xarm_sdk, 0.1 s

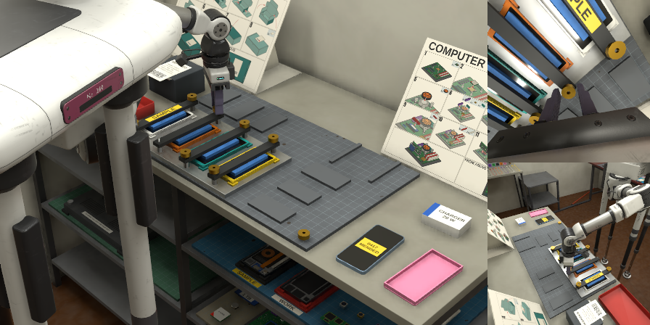R 780 83 923, 0 0 -100, 74 67 0, 32. Base. Camera -774 -891 1929, 73 42 -54, 49 -87 -2
arm.set_servo_cartesian([780.4, 83.3, 923.0, 179.8, 0.1, 132.4])
arm.set_gripper_position(248)
base.move(0.0, 0.0, 0.0)

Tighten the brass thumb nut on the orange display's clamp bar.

arm.set_gripper_position(102)
base.move(0.2, 0.0, 0.0)
